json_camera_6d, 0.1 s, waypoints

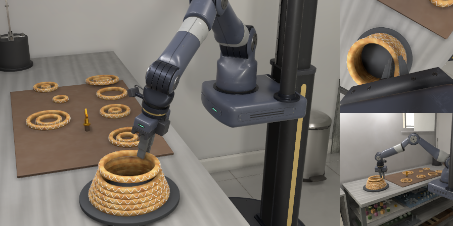R -69 102 1344, -23 84 49, 46 -35 82, 15. Base. Camera 725, 0 -92 -39
{"arm": {"position": [-0.069, 0.102, 1.344], "rotation": [-0.857, -0.413, 0.310, 0.462, -0.347, 0.816], "gripper": 0.015}, "base": [0.000, 0.000, 0.000]}

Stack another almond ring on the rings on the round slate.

{"arm": {"position": [-0.069, 0.110, 1.348], "rotation": [-0.856, -0.413, 0.310, 0.462, -0.346, 0.817], "gripper": 0.000}, "base": [0.000, -0.001, -0.001]}
